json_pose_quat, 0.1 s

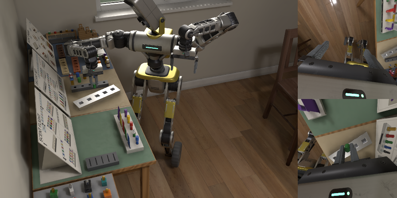R 370 -279 978, 1 1 -100, 51 -86 0, 17. L 337 221 1135, 0 0 -100, 0 -100 0, 110. Base. Camera 1785 380 2015, -78 -19 -60, -23 97 0
{"right": {"position": [0.370, -0.279, 0.978], "rotation": [0.005, -0.965, -0.262, -0.008], "gripper": 0.017}, "left": {"position": [0.337, 0.221, 1.135], "rotation": [0.000, -1.000, -0.001, -0.001], "gripper": 0.110}, "base": [0.000, 0.000, 0.000]}

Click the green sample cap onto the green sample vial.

{"right": {"position": [0.402, -0.234, 0.975], "rotation": [0.007, -0.963, -0.270, -0.012], "gripper": 0.000}, "left": {"position": [0.338, 0.221, 1.135], "rotation": [0.000, -1.000, -0.001, 0.000]}}
